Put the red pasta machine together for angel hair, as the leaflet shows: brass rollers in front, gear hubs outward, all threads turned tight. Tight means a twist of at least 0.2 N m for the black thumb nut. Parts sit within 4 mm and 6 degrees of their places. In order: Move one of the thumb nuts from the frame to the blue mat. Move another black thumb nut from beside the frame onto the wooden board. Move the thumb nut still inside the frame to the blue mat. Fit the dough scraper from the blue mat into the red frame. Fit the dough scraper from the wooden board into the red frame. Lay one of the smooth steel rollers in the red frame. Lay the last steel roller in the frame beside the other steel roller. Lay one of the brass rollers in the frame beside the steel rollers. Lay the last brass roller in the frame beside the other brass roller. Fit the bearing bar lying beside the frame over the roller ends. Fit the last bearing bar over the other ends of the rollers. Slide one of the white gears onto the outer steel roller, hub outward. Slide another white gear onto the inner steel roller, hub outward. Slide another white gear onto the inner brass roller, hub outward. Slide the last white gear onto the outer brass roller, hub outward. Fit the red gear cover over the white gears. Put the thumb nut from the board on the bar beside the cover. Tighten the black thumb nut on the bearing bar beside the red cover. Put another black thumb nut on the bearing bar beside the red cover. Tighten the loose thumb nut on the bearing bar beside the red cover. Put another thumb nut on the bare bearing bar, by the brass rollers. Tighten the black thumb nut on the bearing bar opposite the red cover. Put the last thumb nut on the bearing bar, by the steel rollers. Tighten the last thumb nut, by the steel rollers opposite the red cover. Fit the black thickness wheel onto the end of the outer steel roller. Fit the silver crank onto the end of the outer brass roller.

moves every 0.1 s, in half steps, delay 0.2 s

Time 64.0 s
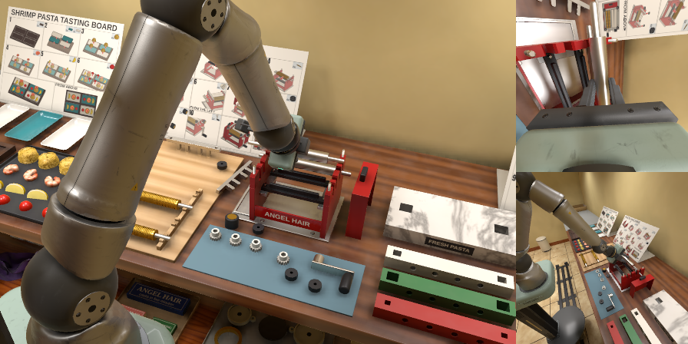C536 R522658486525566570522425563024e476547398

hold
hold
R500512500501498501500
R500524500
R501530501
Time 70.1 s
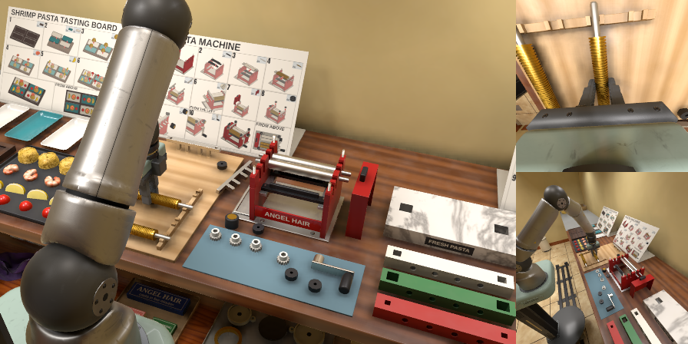C536 R436691483500600500534500594024e462564428

R541424506504500498500
R570420514508500497500
R587422516511500497500
R594426517513500495500
R597428517513500495500
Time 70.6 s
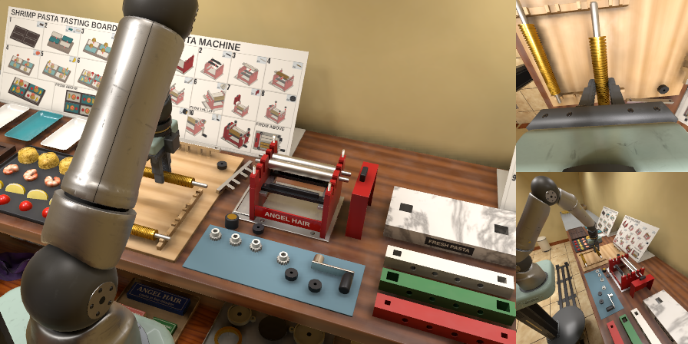C536 R447674485501600505534495594024e465556419

R595430516510500496500
R601438510510500496500
R605448506513500495500
R612468493515500495500
R614486481514502494500
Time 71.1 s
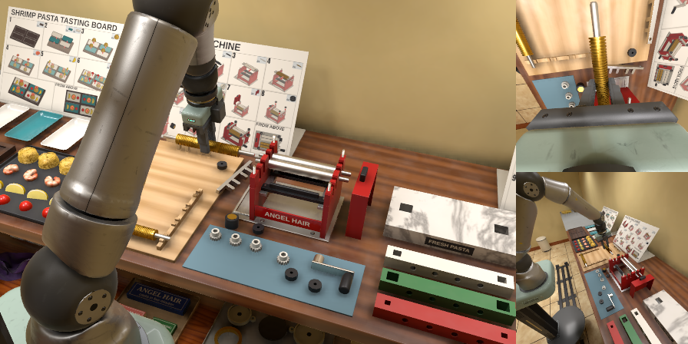C536 R474655489505599515533484593024e472549405

R612506472514502494500
R609518466514500494500
R607524463514500494500
R600522465513500495500
R580518471510500496500
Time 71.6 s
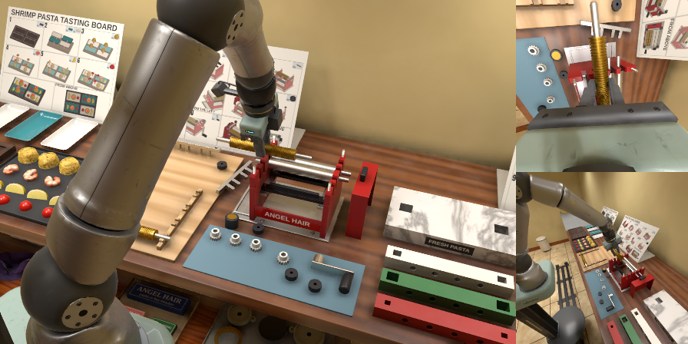C536 R506656482510595529532470590024e481548394

R557512480508500497500
R529504489
R510500496
hold
hold
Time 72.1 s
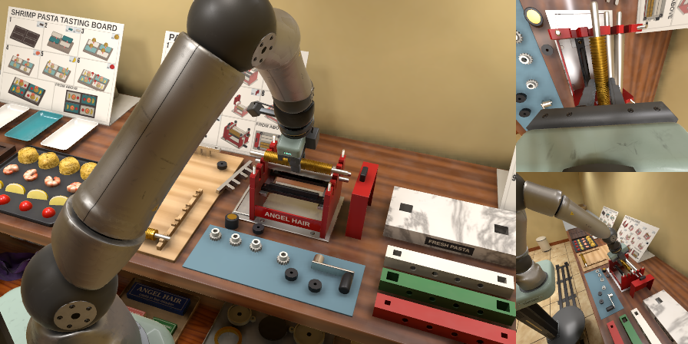C536 R522660477512593536532462587024e490551388

R499510499500502500500
R497522500
R497530500
R499530499
R499528499
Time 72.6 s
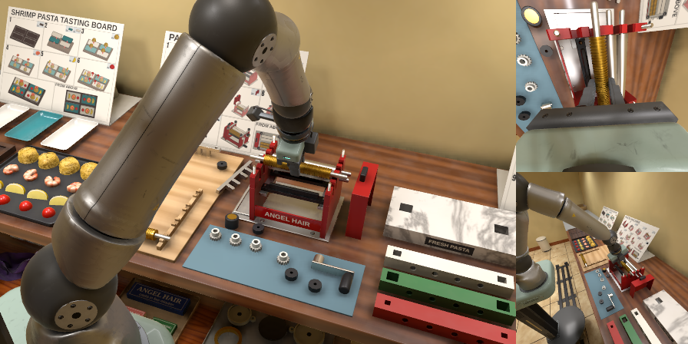C536 R522663477513593535532463587024e491552389

R500526500
R500520500
R500514500
R501506499
hold
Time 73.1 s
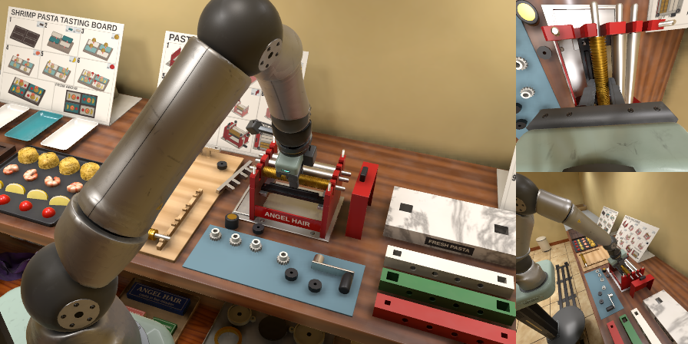C536 R522671477513593535532463587024e493555393

hold
R500504500500500500510
R500504500500500500506
hold
hold
hold
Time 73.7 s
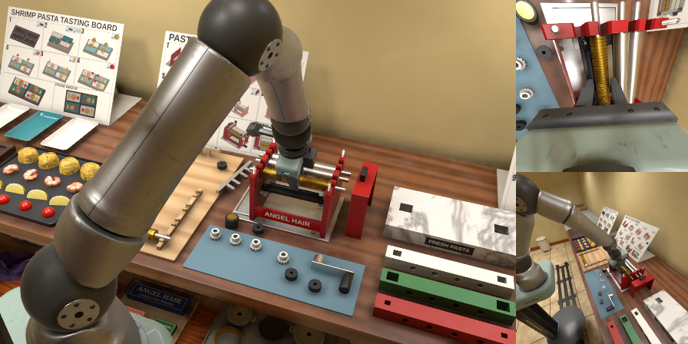C536 R522671477513593536532462587030e493555393

hold
R496472490
R490444482500500500503
R470428477497500500500
R446432479493500502500
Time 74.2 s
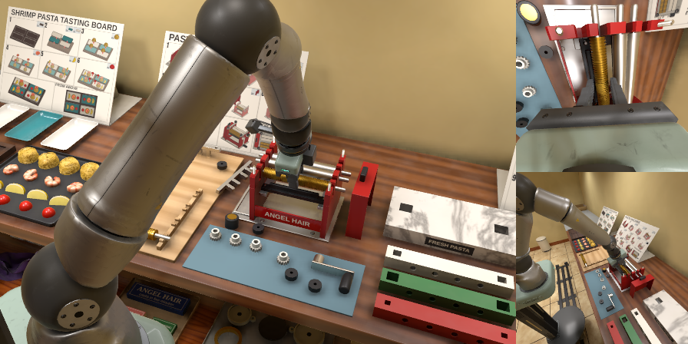C536 R521667475513593535532462587031e492554392

R413456478490500504500
R388484476486500506506
R378498478485500507500
R376502476486500506500
R379512473485500505500
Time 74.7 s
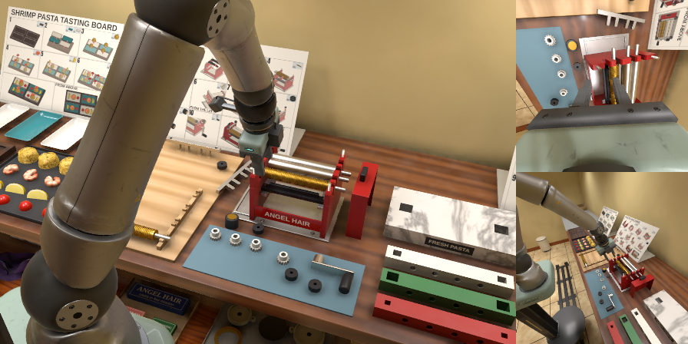C536 R499655469510596527533471590039e477543385

R379522476485500505503
R383534478486500506500
R386544477486498506500
R391554479486498506500
R392560480486500506500e493520557
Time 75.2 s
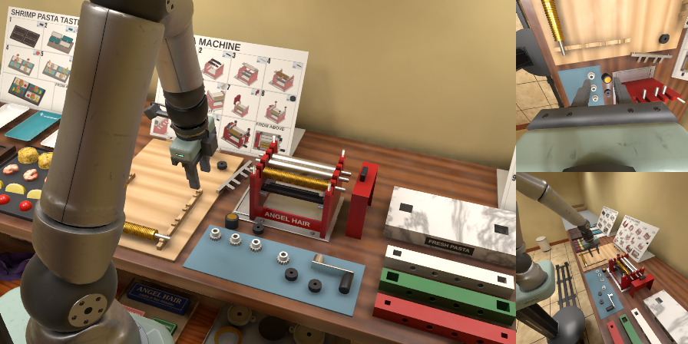C536 R466661462506599514534484593042e464539389

R393560479489500506500
R399556481489500506500
R417546482490500504500
R443534487492500503500
R469516492
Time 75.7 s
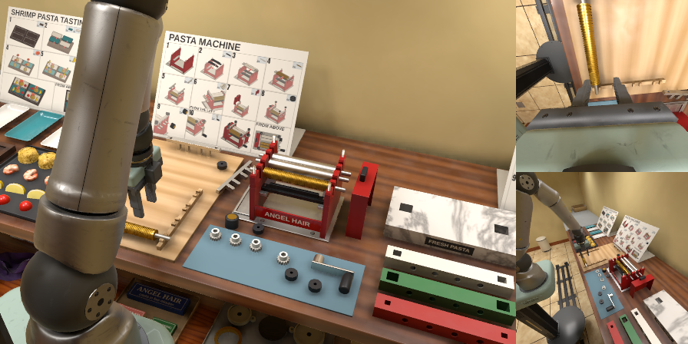C536 R437677456501600502534497594042e459545405

R490504499
hold
hold
R483520506
R468542511
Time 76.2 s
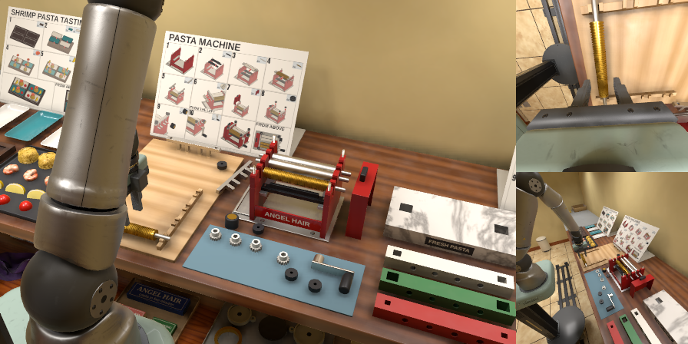C536 R432680455500600500534500594042e457547410

R473548511
R490542504
R499526501
hold
hold
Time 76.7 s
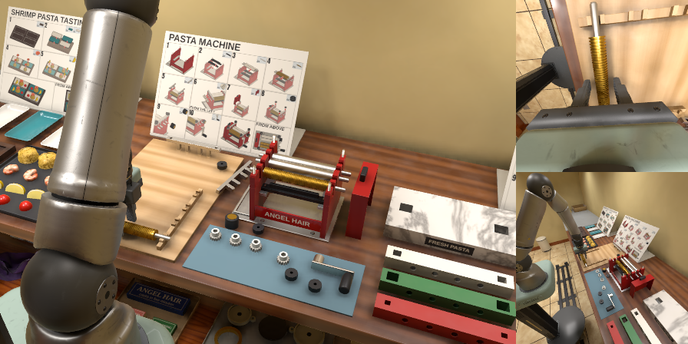C536 R427690456500600500534500594042e453553419

R500498500500498500460
R500500500500498500460
R500500500500500500466
hold
hold
